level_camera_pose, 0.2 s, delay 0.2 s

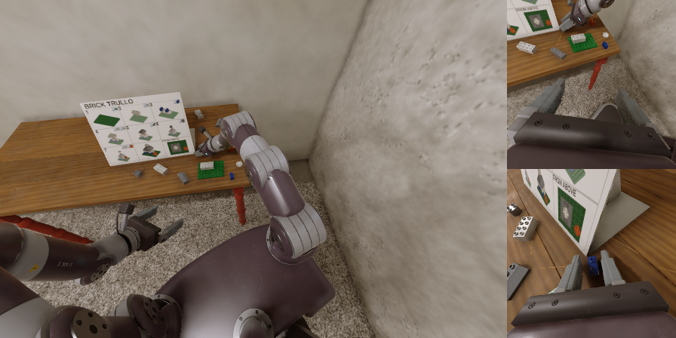R -280 755 617, -72 64 27, 35 0 94, 36. L -282 593 207, 30 66 68, 91 0 -41, 94. Base. Camera 779, 0 83 55, 100 0 0
R430689404428564527535500594036 L429648302530566568591500459094 B500500500

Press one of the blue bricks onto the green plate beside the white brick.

R430689405428564527535500594000
